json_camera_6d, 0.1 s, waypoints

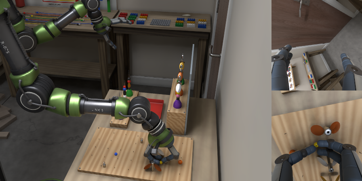R 92 260 1125, 5 85 52, -96 -9 25, 2, tips 0 -11 129, 12 10 131, -12 7 130. L -74 -286 1578, 77 29 57, -51 82 26, 126, tips 0 75 145, 12 -74 147, -12 -74 147. Base. Camera 826, -1 -85 -53
{"right": {"position": [0.092, 0.260, 1.125], "rotation": [-0.260, 0.517, -0.816, -0.964, -0.095, 0.247], "gripper": 0.002, "thumb": [0.000, -0.011, 0.129], "index": [0.012, 0.010, 0.131], "middle": [-0.012, 0.007, 0.130]}, "left": {"position": [-0.074, -0.286, 1.578], "rotation": [0.395, 0.487, -0.779, -0.508, 0.822, 0.256], "gripper": 0.126, "thumb": [0.000, 0.075, 0.145], "index": [0.012, -0.074, 0.147], "middle": [-0.012, -0.074, 0.147]}, "base": [0.000, 0.000, 0.000]}

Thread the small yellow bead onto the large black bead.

{"right": {"position": [0.092, 0.213, 1.107], "rotation": [-0.258, 0.518, -0.816, -0.965, -0.094, 0.245], "gripper": 0.000, "thumb": [0.000, -0.010, 0.128], "index": [0.012, 0.007, 0.130], "middle": [-0.012, 0.007, 0.129]}, "left": {"position": [-0.074, -0.286, 1.578], "rotation": [0.395, 0.490, -0.777, -0.515, 0.819, 0.255], "gripper": 0.126, "thumb": [0.000, 0.075, 0.145], "index": [0.012, -0.074, 0.147], "middle": [-0.012, -0.074, 0.147]}, "base": [0.000, 0.001, 0.001]}
